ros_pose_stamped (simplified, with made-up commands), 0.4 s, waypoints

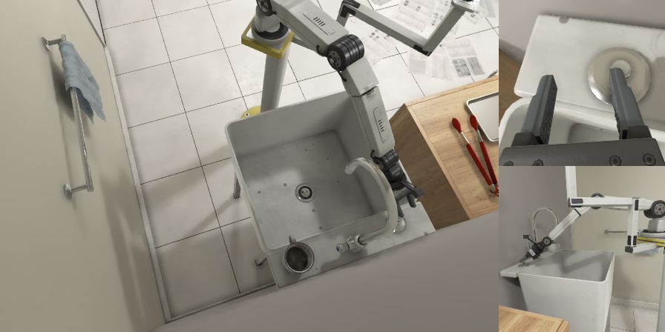R 465 662 911, 39 73 -55, 88 -47 0, 44. Camera 918 296 1943, -32 -13 -94, -45 89 3
pose: {position: {x: 0.4647, y: 0.6622, z: 0.9108}, orientation: {x: -0.756, y: -0.452, z: -0.406, w: 0.243}}
gripper: {position: 0.0441}

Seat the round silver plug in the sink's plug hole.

pose: {position: {x: 0.4916, y: 0.6390, z: 0.9176}, orientation: {x: -0.802, y: -0.457, z: -0.334, w: 0.190}}
